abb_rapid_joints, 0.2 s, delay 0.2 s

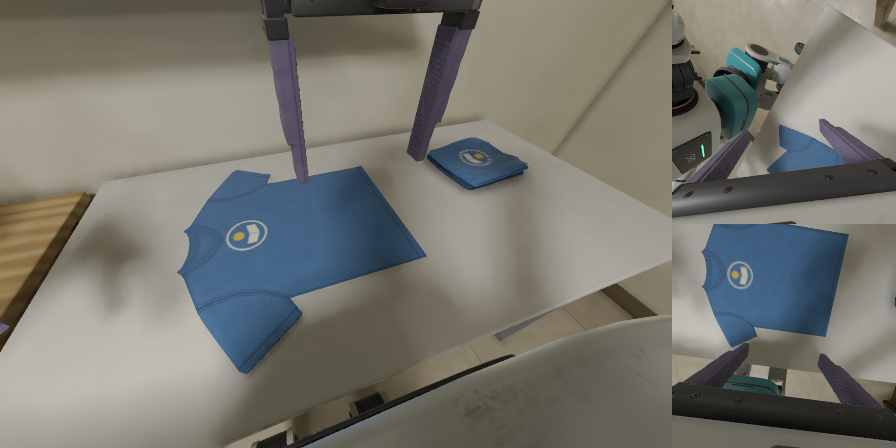R joints 144 31 -105 100 -43 97 -114, 352 -122 1050, 0 0 -100, 0 -100 0, 128. L joints 84 76 -60 106 136 -110 1, 303 281 961, -32 -52 -79, 61 53 -59, 128. Torso joints 215. Base. Head -18 47. Camera 146 -24 1183, 65 -21 -73, -31 -95 0
T_ROB_R: MoveAbsJ [143.6,31.3,-105.2,100.2,-43.4,97.1,-114.5], vmax, fine, tool0;
T_ROB_R: g_MoveTo 128.0;
T_ROB_L: MoveAbsJ [84.4,75.9,-59.6,106.0,136.3,-109.7,1.2], vmax, fine, tool0;
T_ROB_L: g_MoveTo 128.0;
Set_torso [214.6];
Set_base [0.0,0.0,0.0];
Set_head [-17.9,47.0];

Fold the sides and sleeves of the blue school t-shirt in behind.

T_ROB_R: MoveAbsJ [143.6,31.4,-105.1,100.1,-43.4,97.3,-114.5], vmax, fine, tool0;
T_ROB_L: MoveAbsJ [99.8,63.5,-81.4,102.0,134.1,-108.6,-7.1], vmax, fine, tool0;
Set_torso [213.7];
